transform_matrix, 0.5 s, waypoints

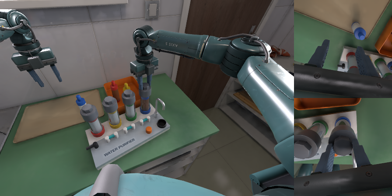R 559 -126 1012, 0 0 -100, 38 -92 0, 36. L 613 256 1064, 0 0 -100, 31 -95 0, 54. Base. Camera 110 -20 1359, 71 -18 -68, -25 -97 0
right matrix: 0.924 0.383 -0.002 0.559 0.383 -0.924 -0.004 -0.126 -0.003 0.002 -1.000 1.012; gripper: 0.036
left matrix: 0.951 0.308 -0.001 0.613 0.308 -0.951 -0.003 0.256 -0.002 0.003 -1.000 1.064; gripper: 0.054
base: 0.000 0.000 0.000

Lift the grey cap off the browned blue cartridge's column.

right matrix: 0.893 0.450 0.001 0.558 0.450 -0.893 0.004 -0.126 0.002 -0.003 -1.000 1.012; gripper: 0.051
left matrix: 0.951 0.308 -0.001 0.613 0.308 -0.951 -0.003 0.256 -0.001 0.003 -1.000 1.064
